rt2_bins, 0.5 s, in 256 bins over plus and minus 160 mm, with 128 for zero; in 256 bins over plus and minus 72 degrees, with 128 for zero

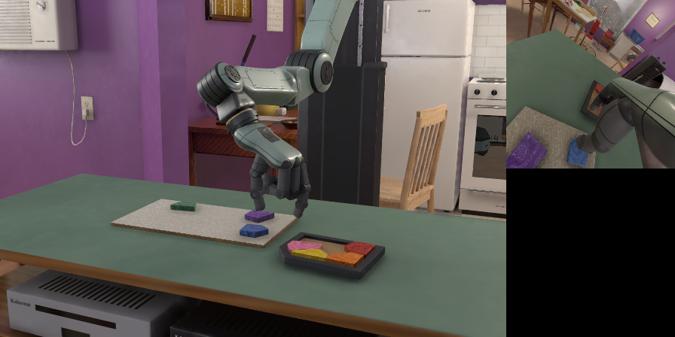R 598 -212 68, 0 0 -100, 52 86 0, 42, tips 20 14 149, 20 98 150, 8 52 89, -14 48 80. Base. Camera 1691 -251 389, -98 -1 -22, -1 100 0

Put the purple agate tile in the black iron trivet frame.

0 86 111 129 129 128 125 162 128 128 128 128 128 128 128 128 128 128 128 128 128 128 128
